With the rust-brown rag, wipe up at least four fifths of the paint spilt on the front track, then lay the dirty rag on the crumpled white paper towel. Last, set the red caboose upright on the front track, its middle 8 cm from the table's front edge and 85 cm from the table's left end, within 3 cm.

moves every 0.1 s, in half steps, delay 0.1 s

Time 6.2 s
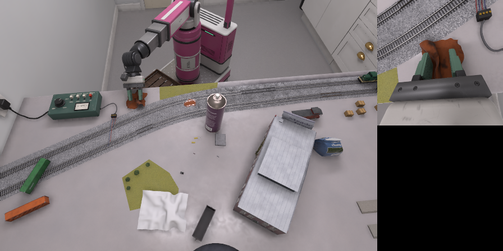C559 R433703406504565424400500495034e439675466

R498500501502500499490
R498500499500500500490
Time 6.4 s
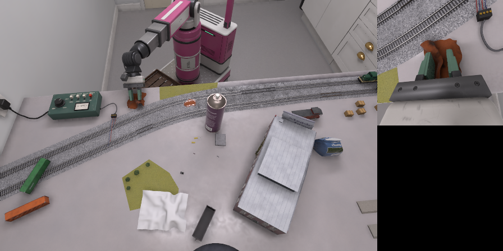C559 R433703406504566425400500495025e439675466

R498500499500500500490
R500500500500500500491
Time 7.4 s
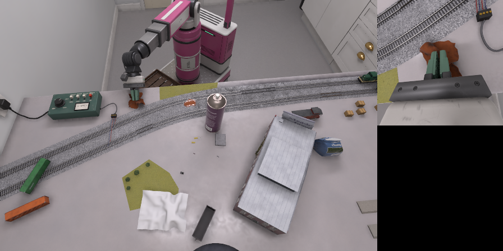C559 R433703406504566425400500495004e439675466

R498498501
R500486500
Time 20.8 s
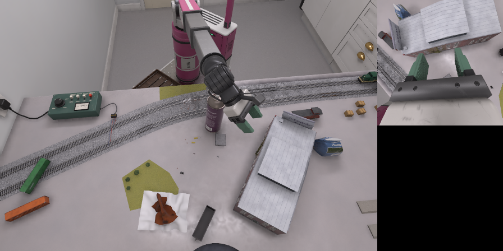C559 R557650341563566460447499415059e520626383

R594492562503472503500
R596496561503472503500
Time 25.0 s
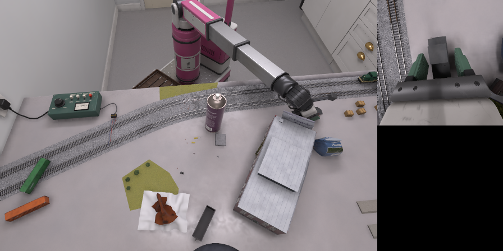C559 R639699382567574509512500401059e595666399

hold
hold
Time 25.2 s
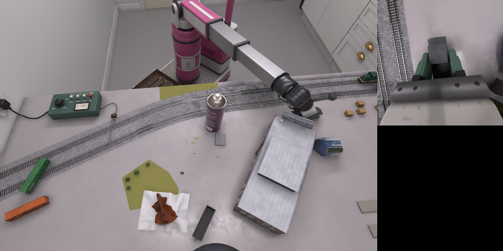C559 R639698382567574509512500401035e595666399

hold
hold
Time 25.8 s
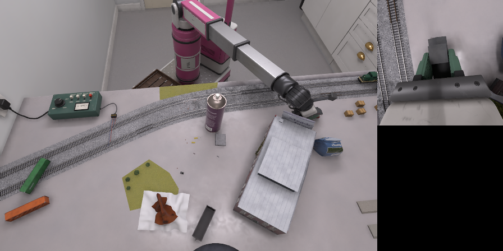C559 R639698382567574509512500401035e595666399

R503476510
R506468521
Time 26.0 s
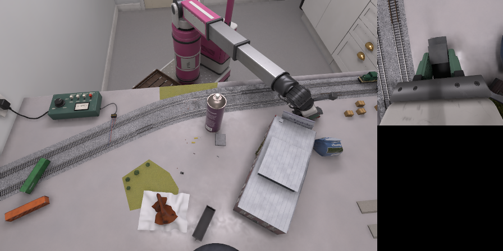C559 R639697382567574509512500401035e595665399

R512464538
R517464557
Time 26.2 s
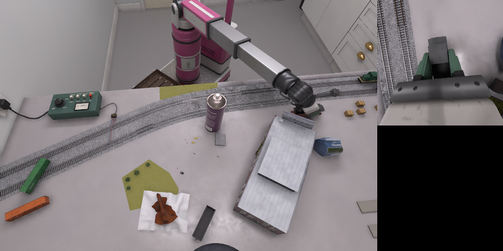C559 R641694385567574509512500401035e596663401

R522470575499502498500
R528476586
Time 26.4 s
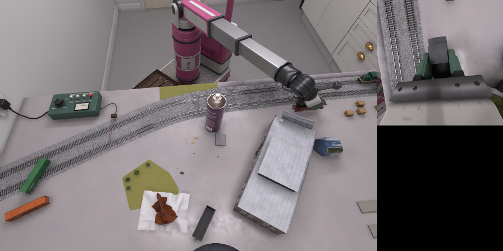C559 R643691392567574508512500401035e597660407

R530482591500502500500
R530488591
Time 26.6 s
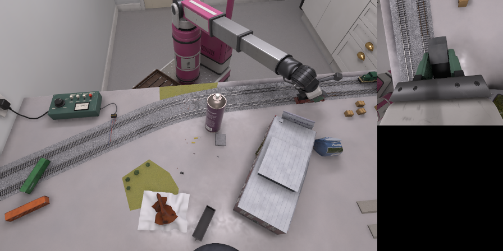C559 R646689401567574508511500401035e600658416

R530492591500502500500
R528496588
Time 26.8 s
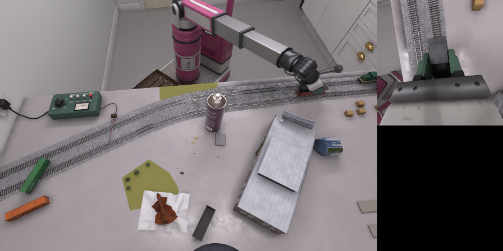C559 R651688414567574507510500401035e604657431

R526500578
R519504563
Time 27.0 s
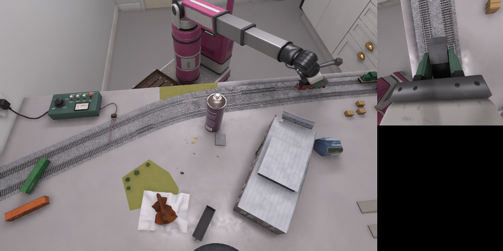C559 R653688421567574507510500400035e605657435

R513510544
R504516522
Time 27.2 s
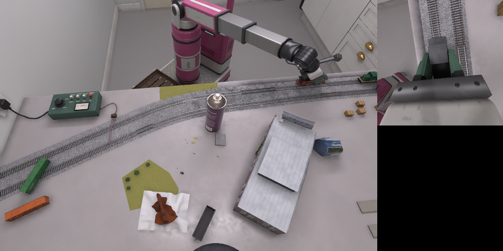C559 R655689427567574507510500401035e607658442

R500516506
R498512501
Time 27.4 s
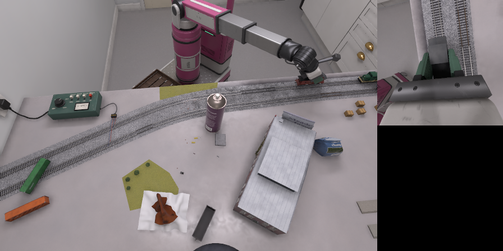C559 R656692428567574507510500401035e608660445

R498506501
hold
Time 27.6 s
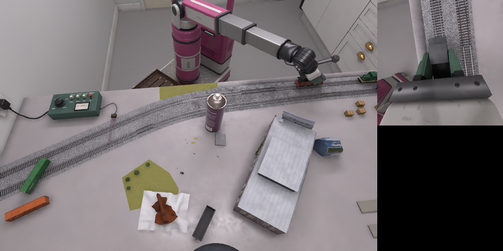C559 R656693428567574507510500401035e608662445

R498498499
hold
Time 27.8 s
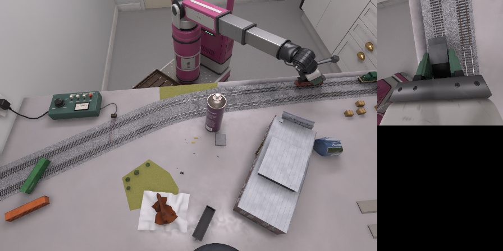C559 R656694428567574507510500401035e608662445

R498496501
R498498501500502500500
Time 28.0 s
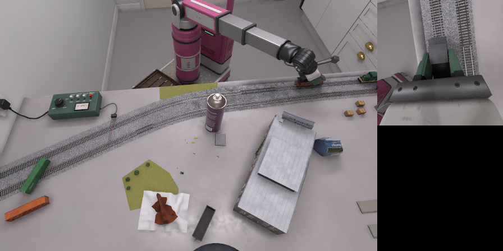C559 R656694428567574507510500401035e608662444

R498502501
R500504500499502498500
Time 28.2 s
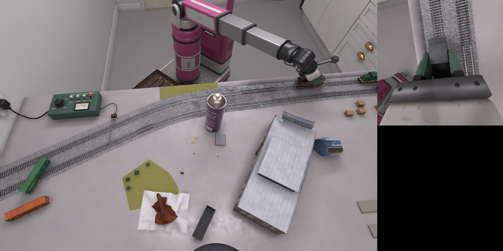C559 R656694428567574506509500400035e608663445

R498504501
R498504501
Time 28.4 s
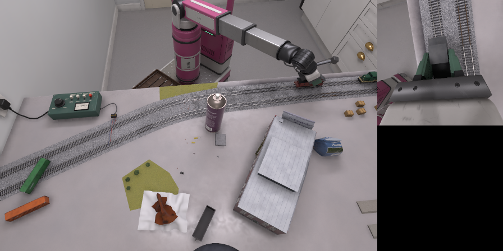C559 R656695428568573506509500400035e608663445

R498504501
R498504501
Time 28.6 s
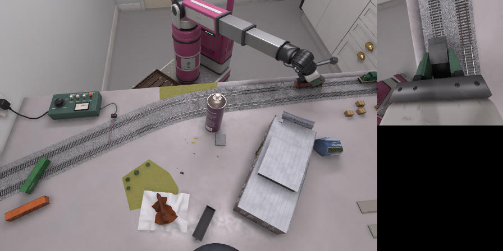C559 R656696428568573506509500400035e608664445

R498504501
R498494501
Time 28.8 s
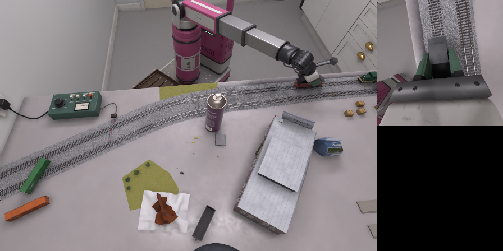C559 R656696428567574506509500400035e608665445

hold
hold
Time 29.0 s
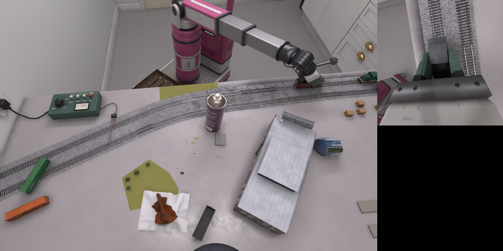C559 R656696428568573506509500400035e608665445

hold
hold
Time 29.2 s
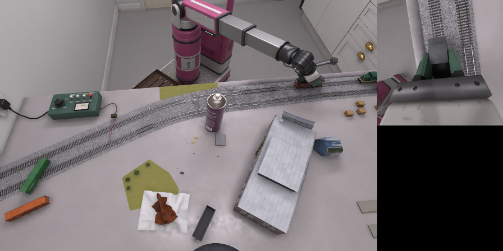C559 R656696428568573506509500400035e608665445

hold
hold
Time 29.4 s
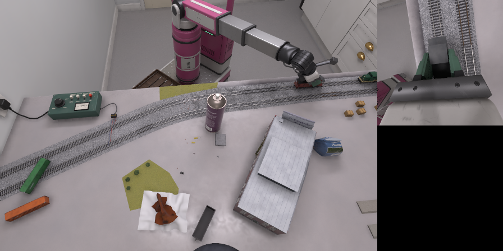C559 R656696428568573506509500400035e608665445

hold
hold
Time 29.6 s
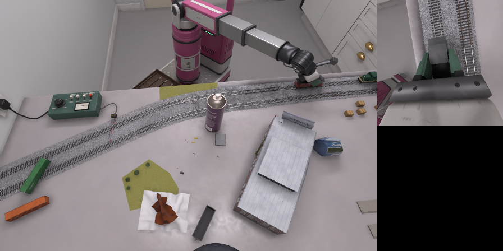C559 R656696428568573506509500400035e608665445

R498496499500500500526
hold
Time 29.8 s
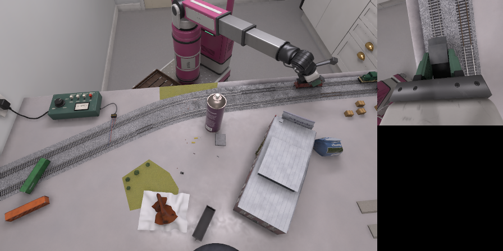C559 R656696428568573506509500400035e608665445

hold
hold
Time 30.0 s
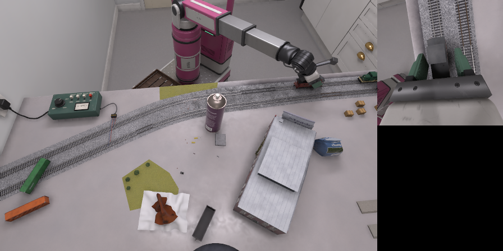C559 R656696428568573506509500400061e608665445

hold
hold
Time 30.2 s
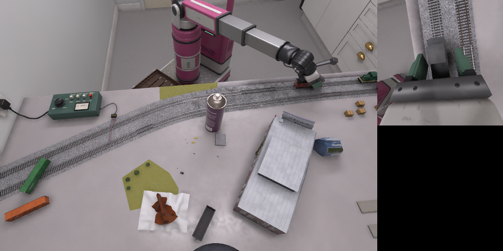C559 R656696428568573506509500400061e608665445

R496492501
R496480501
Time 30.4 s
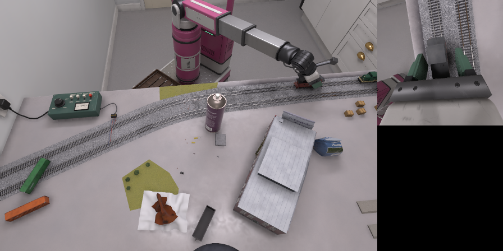C559 R656696428568574506509500400061e608665445

R496464501
R494450502
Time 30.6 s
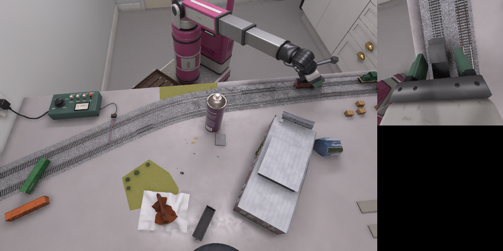C559 R656694428568574506509500400061e608663445

R487434504499500498500
R477422507500500494500
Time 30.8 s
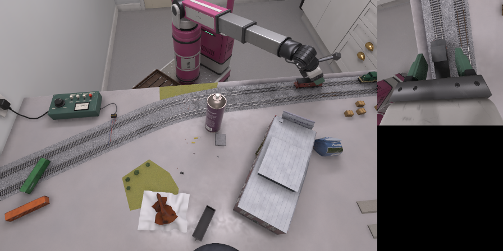C559 R655688428568573506509500400061e607659445

R469420509500500487500
R464428511502500485500
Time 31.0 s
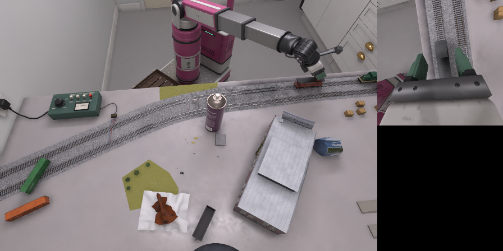C559 R652680429570572506509500400061e605652446

R466442510502500485500
R471456509501500489500
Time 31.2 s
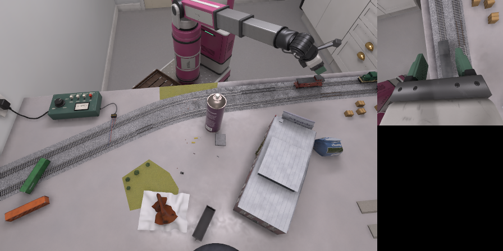C559 R649673430574567506509500400061e600647447

R481472506500500494500
R490486503
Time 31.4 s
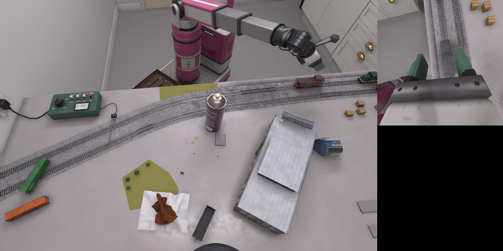C559 R646669431576565506509500400061e596645448

hold
hold
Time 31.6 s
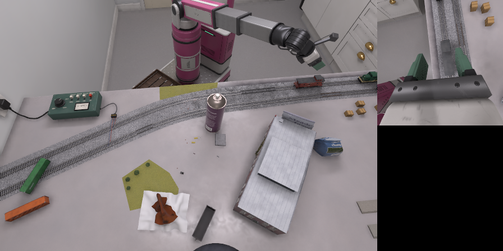C559 R646668432576564506509500400061e595644448

hold
hold
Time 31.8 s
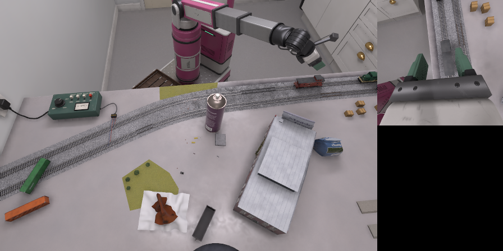C559 R646668431576564506509500400061e595644448

hold
hold
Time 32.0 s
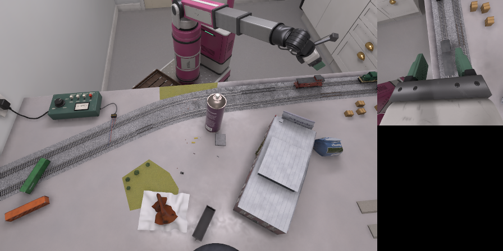C559 R646668431576564506509500400061e595644448

hold
hold
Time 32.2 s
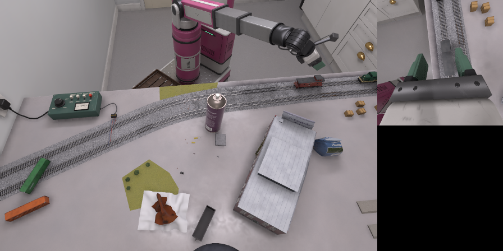C559 R646668431576564506509500400061e595644448

hold
hold
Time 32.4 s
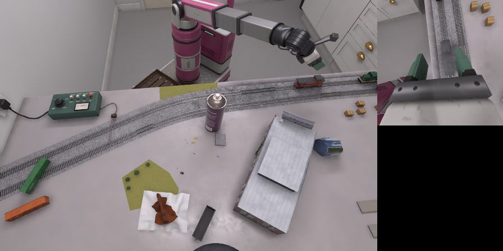C559 R646668431576564506509500400061e595644448

hold
hold
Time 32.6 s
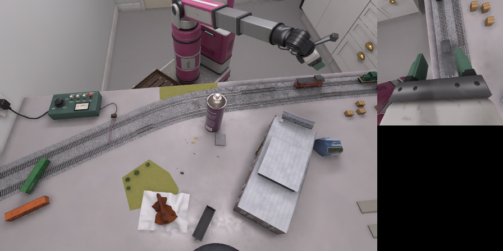C559 R646668431576564506509500400061e595644448

hold
hold
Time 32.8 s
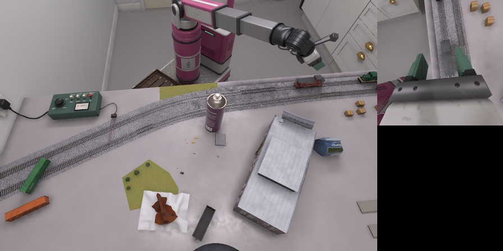C559 R646668431576564506509500400061e595644448

done
